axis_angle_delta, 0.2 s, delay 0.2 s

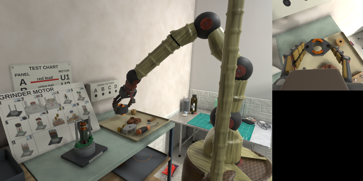R 610 165 94, 61 -15 -78, -23 -97 0, 90. Camera -244 781 440, 74 -64 -22, -65 -76 0

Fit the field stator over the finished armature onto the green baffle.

position: -0.1 0.0 0.5; rotation: 0.36 -0.93 0.02 0.5; gripper: 7.8
